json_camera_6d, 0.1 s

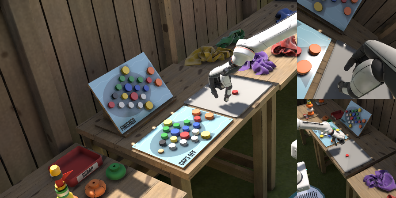R 348 -13 1766, 15 87 47, -63 -28 72, 21, tips 21 37 177, 22 96 178, 9 61 105, -14 57 94, -31 56 85. Base. Camera 1764, -16 -87 -47
{"arm": {"position": [0.348, -0.013, 1.766], "rotation": [-0.762, 0.405, -0.505, -0.630, -0.283, 0.724], "gripper": 0.021, "thumb": [0.021, 0.037, 0.177], "index": [0.022, 0.096, 0.178], "middle": [0.009, 0.061, 0.105], "ring": [-0.014, 0.057, 0.094], "little": [-0.031, 0.056, 0.085]}, "base": [0.000, 0.000, 0.000]}

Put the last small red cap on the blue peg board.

{"arm": {"position": [0.382, -0.035, 1.804], "rotation": [-0.819, 0.387, -0.423, -0.551, -0.326, 0.768], "gripper": 0.021, "thumb": [0.021, 0.037, 0.177], "index": [0.022, 0.096, 0.178], "middle": [0.009, 0.062, 0.105], "ring": [-0.014, 0.058, 0.094], "little": [-0.030, 0.056, 0.084]}, "base": [0.000, 0.000, 0.000]}
